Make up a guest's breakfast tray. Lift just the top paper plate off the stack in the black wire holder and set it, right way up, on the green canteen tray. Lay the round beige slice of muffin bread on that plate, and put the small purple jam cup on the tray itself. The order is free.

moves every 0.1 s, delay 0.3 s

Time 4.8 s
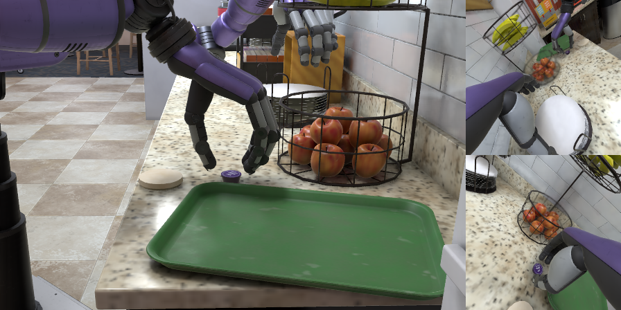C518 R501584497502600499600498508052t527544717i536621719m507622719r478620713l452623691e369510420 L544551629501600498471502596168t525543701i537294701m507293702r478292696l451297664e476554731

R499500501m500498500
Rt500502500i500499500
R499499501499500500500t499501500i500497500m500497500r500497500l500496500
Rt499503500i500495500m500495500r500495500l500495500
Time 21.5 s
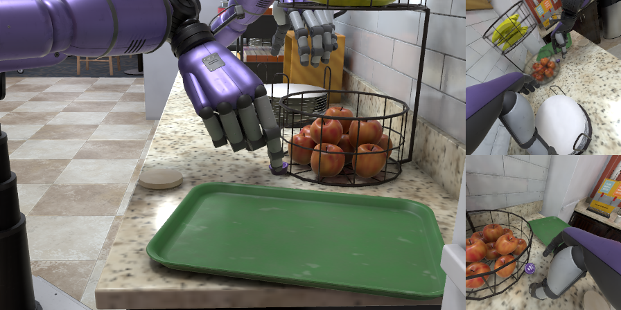C518 R519581504535593514536500407062t526521718i526642719m511576630r483571616l463568605e390515446 L544551629501600498471502596168t525543701i537294701m507293702r478292696l451297664e476554731

R504503503t500509500i500488500
R504503503t500509500i500495500
R503503503t500509500i500495500
R503503503t500505499i500492499m500501499r500500498l501500498
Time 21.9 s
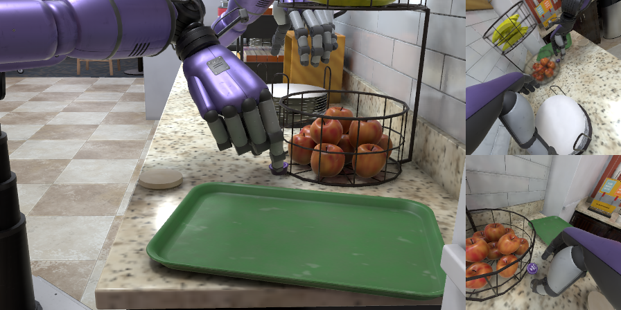C518 R521583505535593514536500407043t526532718i526627719m511576630r483571616l463568605e391517448 L544551629501600498471502596168t525543701i537294701m507293702r478292696l451297664e476554731

R504503503t500502500i500497500m500501500r500500499l501500500
R504503503t500507499i500494499l501500499
R504502503t500501500i500502500r500500501l500500501
R503502503
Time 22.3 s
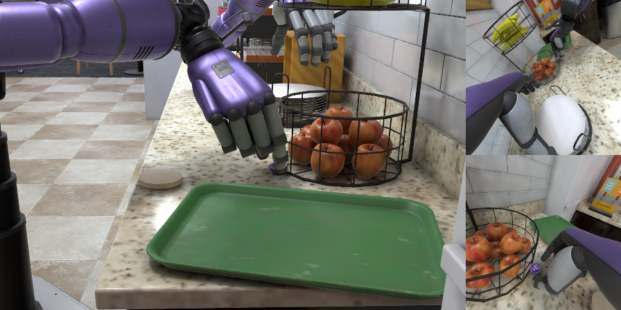C518 R523584506535593514536500407032t526540717i527620719m511576629r483570615l463568604e392518451 L544551629501600498471502596168t525543701i537294701m507293702r478292696l451297664e476554731

R502501502t500498501
hold
Ri499500500
R498498500
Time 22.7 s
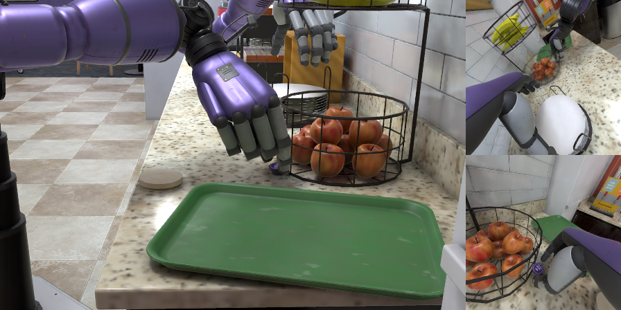C518 R525586507535593514536500407031t526542717i527622719m511577630r483570616l462568604e393518452 L544551629501600498471502596168t525543701i537294701m507293702r478292696l451297664e476554731

hold
hold
R502503502t500504500i500496500
R503506504t500506500
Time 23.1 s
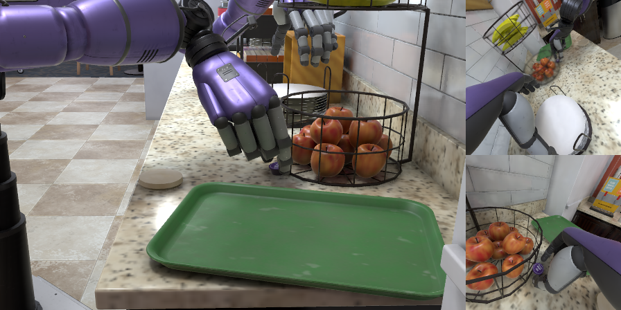C518 R525586507535593514536500407031t526542718i526622719m511577630r483570616l462568604e393518452 L544551629501600498471502596168t525543701i537294701m507293702r478292696l451297664e476554731

R502505503t500506500i500496500
Rt500505500i500496500
Rt500505500i499496500
Rt500505500i500496500
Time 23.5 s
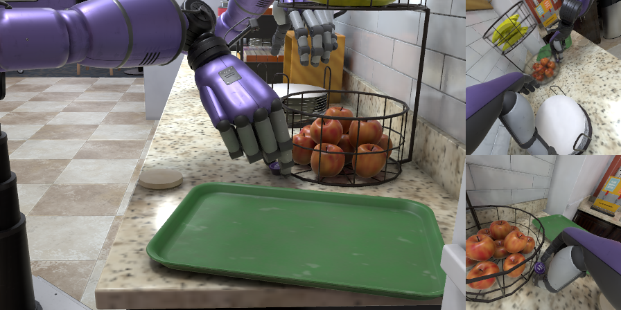C518 R526588508535593514536500407025t526547718i527619719m511577629r483570616l462568604e394520454 L544551629501600498471502596168t525543701i537294701m507293702r478292696l451297664e476554731

R499499501t500505500i500495500
Rt500505500i500495500
Rt500502499i500498499l501500499
Rt500503499i500497499m500500496r500500496l501501496
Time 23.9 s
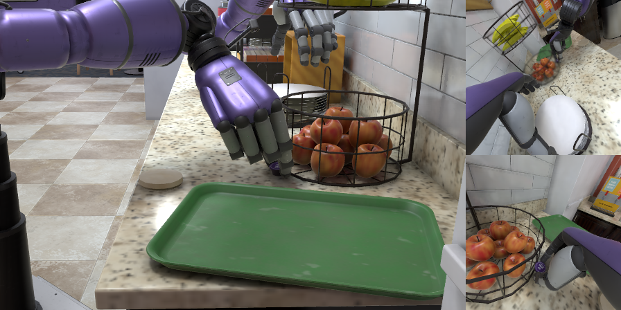C518 R526588508535593514536500407018t526552718i527615720m511577629r483570616l462568604e394520453 L544551629501600498471502596168t525543701i537294701m507293702r478292696l451297664e476554731

R497495500m500499494r500500495
R495491499t500505499i500496499m500499494r500500495l501501496e499497498
R491487497m500500494r500501495l500501496
R486486496
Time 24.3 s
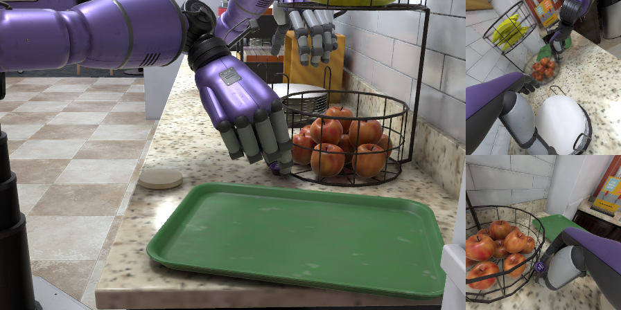C518 R526587508535593514536500407017t526552718i527614719m511576625r483570612l463569601e393519453 L544551629501600498471502596168t525543701i537294701m507293702r478292696l451297664e476554731

R480488494
R476491492m500500498r499501498l501500498
R478493492
R484494495e494499490
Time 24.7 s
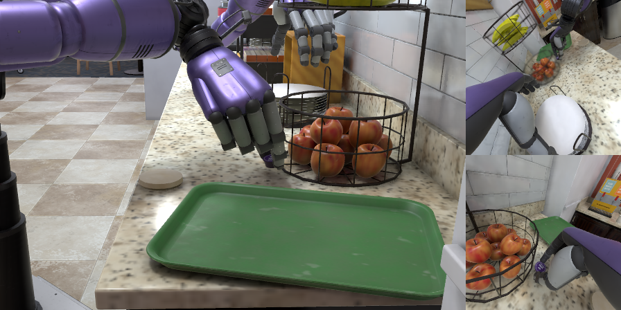C518 R520582505536592513536499407017t526553718i527614719m511577621r483571608l462570597e391517448 L544551629501600498471502596168t525543701i537294701m507293702r478292696l451297664e476554731

R492497498
hold
hold
hold
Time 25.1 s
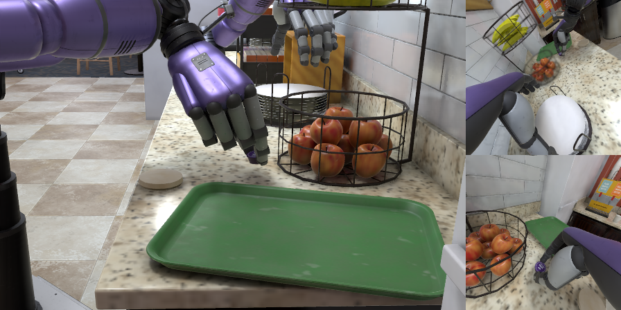C518 R513580503536592514536499407017t526553718i527614719m512577619r482572606l463570596e387516442 L544551629501600499471502596168t525543701i537294701m507293702r478292696l451297664e476554731

R497497493499498501500
R495495484499495501500
R493494473499491501500
R491493466499489501500e473498466
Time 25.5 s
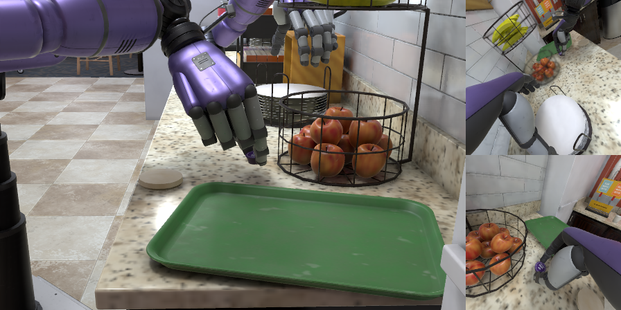C518 R513580502534593513537499407017t526553718i527614719m512577619r482572606l463570596e387515441 L544551629501600498471502596168t525543701i537294701m507293702r478292696l451297664e476554731

R490493460499487502500e469495463
R489493457498486502500e464499462
R489495454498485502500e463501464
R489497455499486501500e463503467
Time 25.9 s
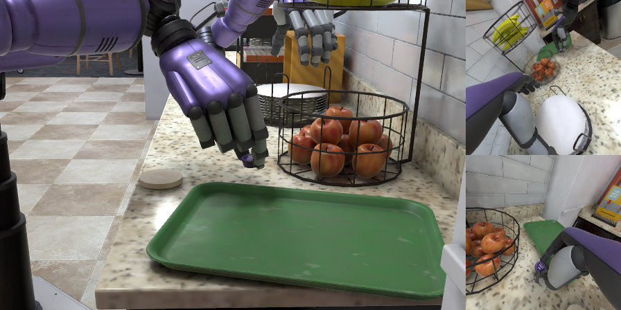C518 R510577488530594516552498415017t526553718i527614719m512577619r482572606l463570596e376512428 L544551629501600498471502596168t525543701i537294701m507293702r478292696l451297664e476555731

R489505461499489501500e470508475
R491513470499492500500e476512482
R495518482499496500500e488515492
R497517493e497515499
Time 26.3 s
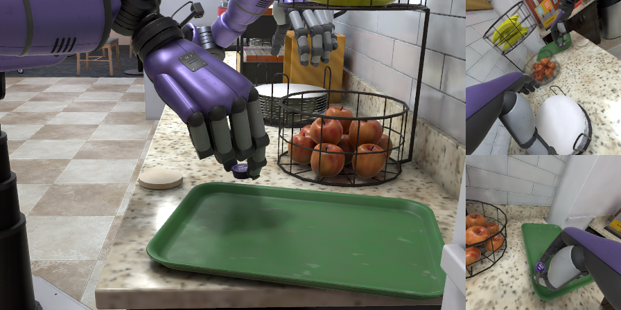C518 R505577469523596518569497428017t526553718i527614719m512577619r482572606l463570596e361511413 L544551629501600498471502596168t525543701i537294701m507293702r478292696l451297664e476555731

R498514499e502515503
R499510501t501503500i500497500e504510504
R499505501500501499500t500501500i500499500l501500500
Rt500499500i500501500l500500501
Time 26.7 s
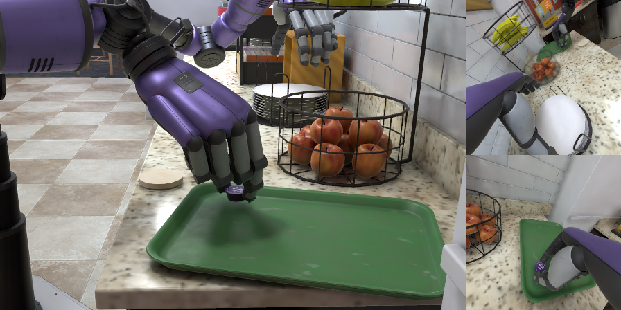C518 R504585464522596519572497431017t526553718i527614719m512577619r482572606l463570596e356515410 L544551629501600498471502596168t525543701i537294701m507293702r478292696l451297664e476554731

Rt500498500i500502500l499500500
Rt500497500i500503500l500500499
Rt500496500i500504500l501500500
Rt500490500i500507500m500500504r500500504l501500503
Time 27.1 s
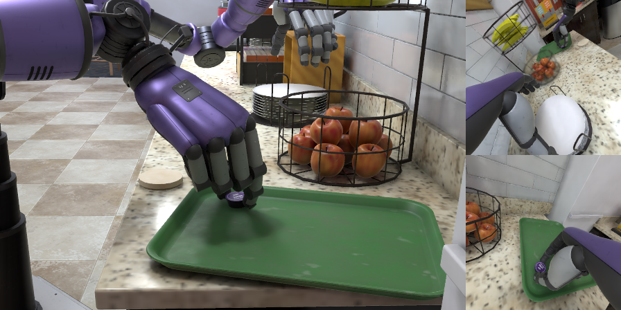C518 R504586464523595519571497430019t526551718i527616719m512577619r482572606l462570596e356515410 L544551629501600498471502596168t525543701i537294701m507293702r478292696l451297664e476554731

Ri499505500r500498505l501498505
Rr500498505l501498505
Rm499500504r500500504l501499504
Rm499500504r500500504l501500503
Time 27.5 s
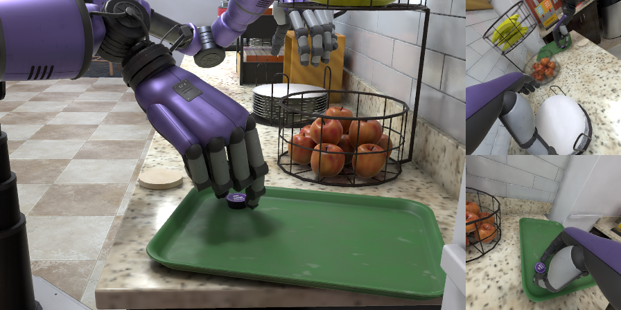C518 R504586464523596519571497430031t526543718i527622720m512577622r482571609l462570599e356515410 L544551629501600498471502596168t525543701i537294701m507293702r478292696l451297664e476554731

Rm499500504
Rm500500504r500500502l501500502
Rm500500504r500500501
hold
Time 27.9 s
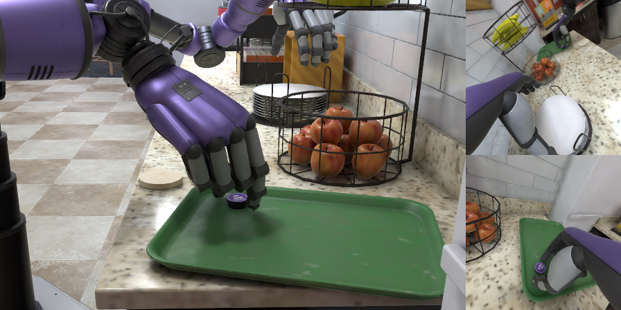C518 R504586464523596519571497430033t526541718i526623720m511576626r482570615l462568603e356515410 L544551629501600498471502596168t525543701i537294701m507293702r478292696l451297664e476554731

hold
R499497501
R499489501
R497479499
R490468495
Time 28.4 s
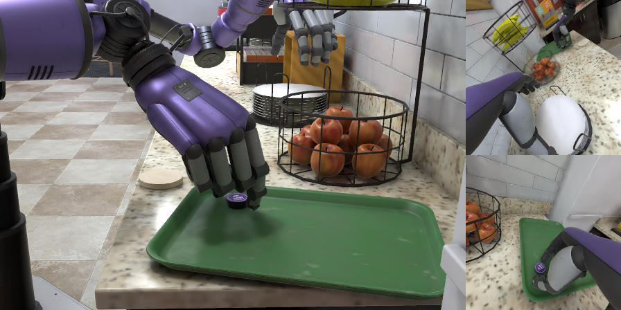C518 R504586464523596519571497430033t526541718i526623720m511576629r483570616l463568605e356515410 L544551629501600498471502596168t525543701i537294701m507293702r478292696l451297664e476554731

R482463489499499501500e490482492
R472469480497498503500e481481487
R463479474497497505500e474487484
R458489471497497506500e472492484
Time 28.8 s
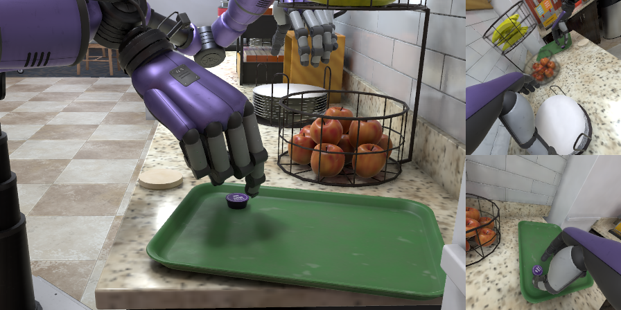C518 R500574461523596518571496430033t526541718i526623720m511576630r483570616l463568605e353509407 L544551629501600498471502596168t525543701i537294701m507293702r478292696l451297664e476554731

R457495469497497506500e468495483
R457496469496497506500e469496485
R456495469496497507500e469494487
R456495470496497507500e470493489
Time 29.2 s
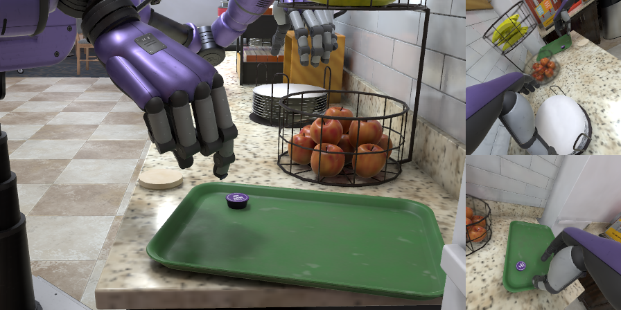C518 R486568450518597513574495433033t526541718i526623720m511576630r483570616l463568605e338503399 L544551629500600498471502596168t525543701i537294701m507293702r478292696l451297664e476554731

R457495469496497507500e470494490
R456497469497497508500e470496491
R457496470497497507500e469496492
R459496472496498506500
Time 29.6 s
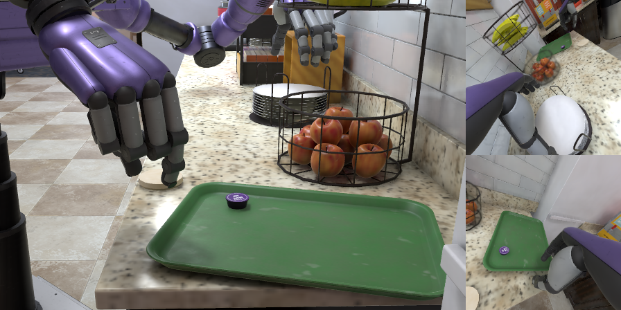C518 R467566436512599507577496436033t526541718i526623720m511576630r483570616l463568605e320499392 L544550629500600498471502596168t525543701i537294701m507293702r478292696l451297664e476554731

R464496475497498506500
R473497481498498505500
R482498487498499504500
R490499494
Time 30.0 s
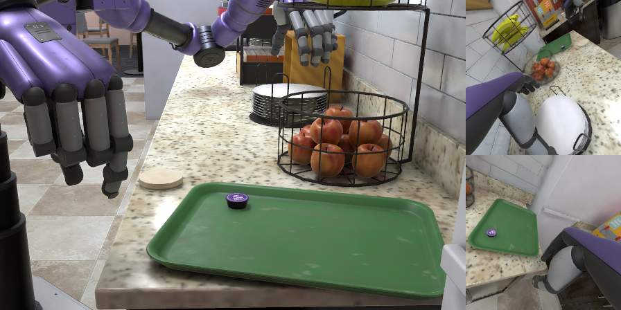C518 R448565423505600502580497439033t526541718i526623720m511576630r483570616l463568605e303497388 L544551629500600499471502596168t525543701i537294701m507293702r478292696l451297664e476554731

hold
R499499501500500502500
hold
hold
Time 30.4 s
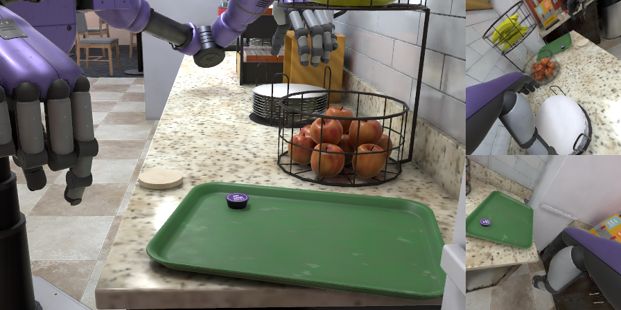C518 R442564417502600500580499441033t526541718i526623720m511576630r483570616l463568605e299497388 L544551629501600498471502596168t525543701i537294701m507293702r478292696l451297664e476554731

L498507500
L498516500
L499527500
L499532500
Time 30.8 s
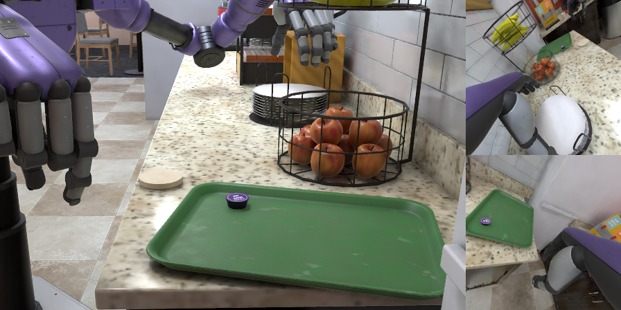C518 R441564417500600500581500441033t526541718i526623720m511576630r483570616l463568605e299497388 L544551629501600498471502596168t525543701i537294701m507293702r478292696l451297664e475555731

L498532500
L498527500
L498520500
L499513500
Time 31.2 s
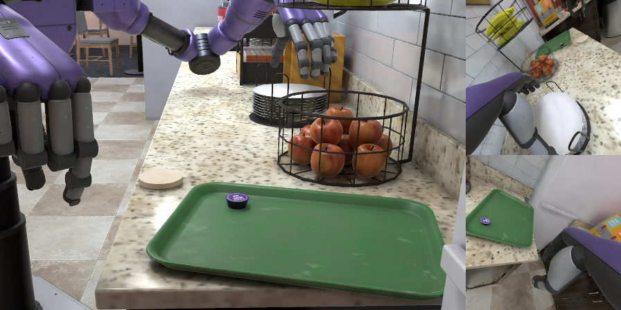C518 R442564417500600500581500441033t526541718i526623720m511576630r483570616l463568605e299497388 L544563629501600498471502596168t525543701i537294701m507293702r478292695l451297664e470564730

L499510501
L499508501
L498505501
hold
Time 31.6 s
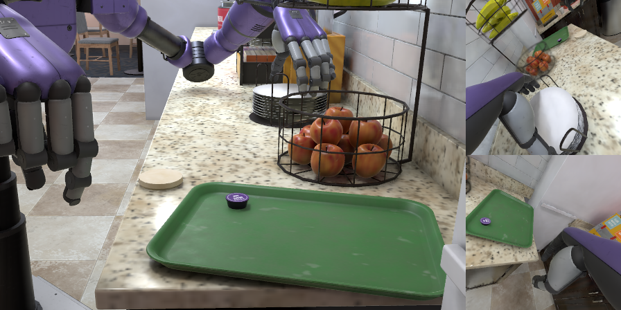C518 R441564417500600500581500441033t526541718i526623720m511576630r483570616l463568605e299497388 L544573628501600498471502596168t525543701i537294701m507293702r478292695l451297664e466569730

hold
Lt501495502i500504504m500504504r500504504l500507506
Li500505505r500505505l500508507
Ri501499500 Lt501495502i500504504m500505504r500505504l499508507
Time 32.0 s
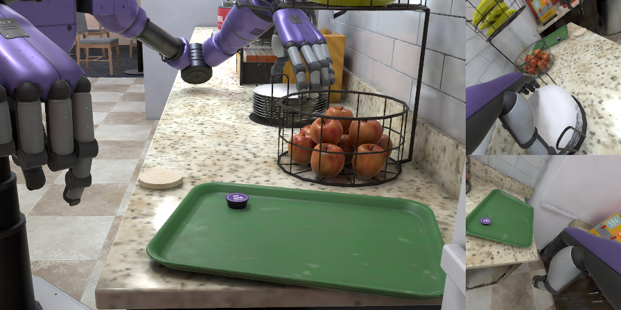C518 R441564417500600500581500441033t526541718i526623720m511576630r483570616l463568605e300497388 L544574628501600498471502596168t525543701i537294701m507293702r478292695l451297664e466570730

Lt501497502i500505504m500506504r500506504l499508506
Lt501498502i500505504m500505504r500506504l500507505
Ri499500500 Lt500502499i500505504m500500499r500505504l500506504
Lt500502498i500505504m500499498r500504504l500505503
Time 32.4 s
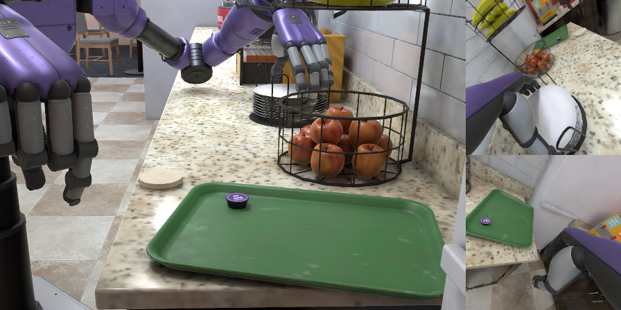C518 R441564417500600500581500441033t526541718i527623720m511576630r483570616l463568605e299497388 L544574628501600499471502596168t526538703i537298705m507298706r478297700l451306671e466569730

Li500506504r500504503l500505503
Lt500497502i500501500m500502502l500496497
Lt500496502
L499499501r500501501
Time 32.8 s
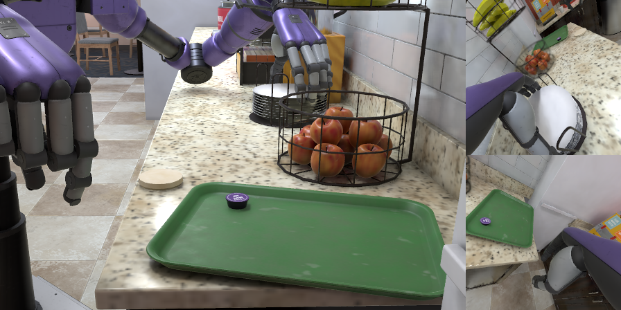C518 R441564417500600500581500441033t526541718i527624720m511576630r483570616l463568605e299497388 L544574628501600498471502596168t526540702i537304710m507298707r478303705l451315677e466570730

L499494500t500499500
L499489500
L499483500
L499479500
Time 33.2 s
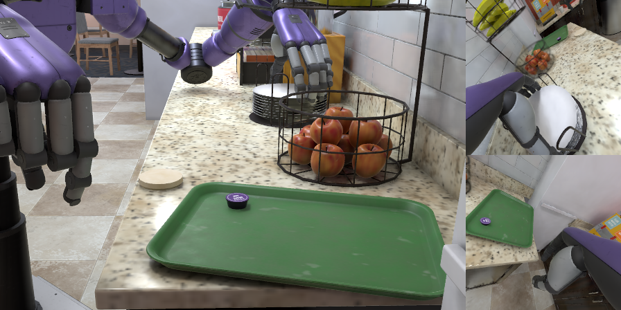C518 R442564417500600500581500441033t526541718i526624720m511576630r483570616l463568605e299497388 L544574629501600498471502596168t526538704i537303709m507299708r478306707l451310674e466569730

L498470500
L498462500
L498458500i500502501l500500501
L498461500
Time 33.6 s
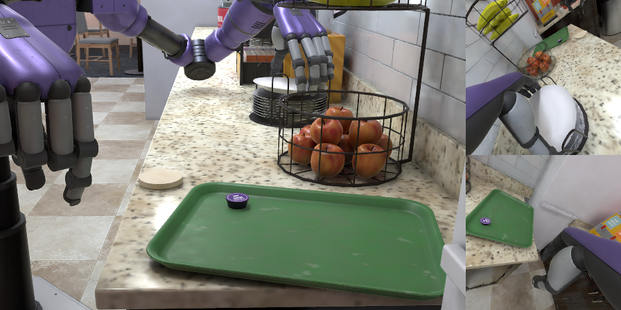C518 R442564417500600500581500441033t526541718i526624720m511576630r483570616l463568605e299497388 L544566628501600499471501596168t526538703i537303709m507300709r478306707l451310673e471563730

L499470501
L499480501
L499491501
L499497501
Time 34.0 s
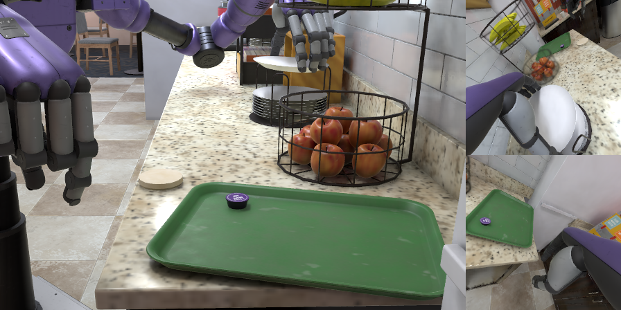C518 R441564417500600500581500441033t526541718i526624720m511576630r483570616l463568605e299497388 L544549628501600499471501596168t526538703i537304710m507300709r478306707l451310674e477551731

hold
hold
L492498494499502500500
L485497487500504500500
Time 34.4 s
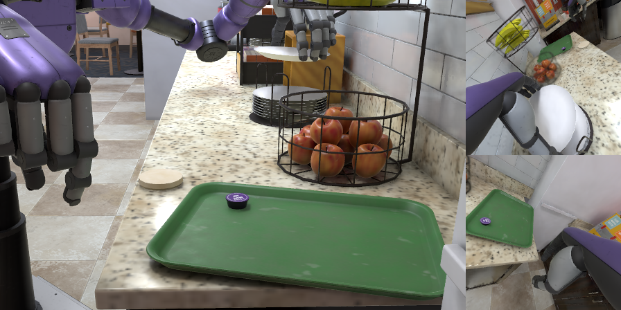C518 R442564417500600500581500441033t526541718i526624720m511576630r483570616l463568605e299497388 L544545628501600499471502596168t526538703i537304710m507300709r478306707l451310674e478550731

L477496480500506500500
L471494475500507500500
L466493470499508500500
L463493467498509500500
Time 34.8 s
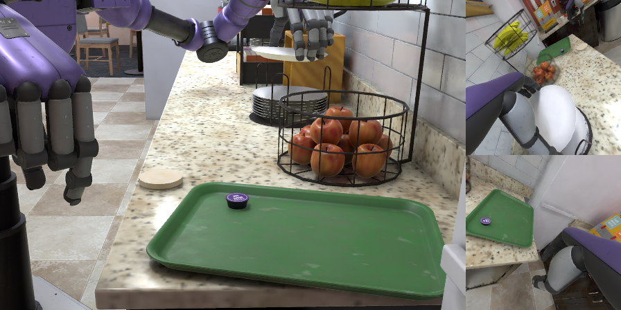C518 R442564418500600500581500441033t526541718i526624720m511576630r483570616l463568605e300497388 L540545624500600499475501597168t526538703i537304710m507300709r478306707l451310674e479548731

L462493466497510500500
L465492467497509500500
L470492472496508501500e514484491
Re508501501 L476493476495506501500e512489490
